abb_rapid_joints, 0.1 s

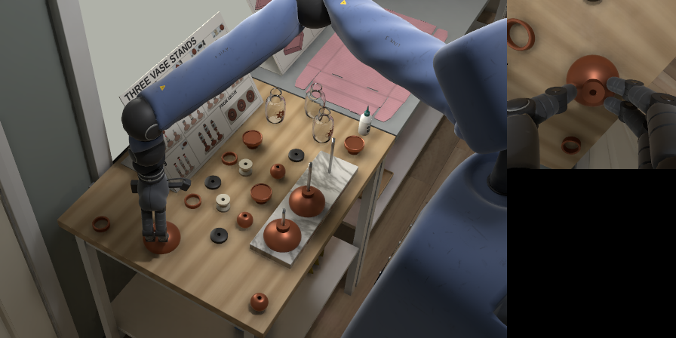R joints 94 3 -114 87 -67 5 36, 739 144 60, 0 -1 -100, -74 67 0, 38, tips 0 -31 177, 15 30 178, -15 29 178. Torso joints 771. Base. Camera -178 660 1399, 50 -45 -74, -66 -75 1
MoveAbsJ [94.4,3.5,-113.9,87.4,-67.0,5.2,36.3], vmax, fine, tool0;
g_MoveTo 38.4;
Set_thumb [0.0,-31.3,176.7];
Set_index [15.2,29.9,177.8];
Set_middle [-15.2,29.3,177.9];
Set_torso [771.4];
Set_base [0.0,0.0,0.0];

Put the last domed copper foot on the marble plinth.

g_MoveTo 29.9;
Set_thumb [0.0,-26.4,176.7];
Set_index [15.2,25.8,177.8];
Set_middle [-15.2,24.8,177.9];
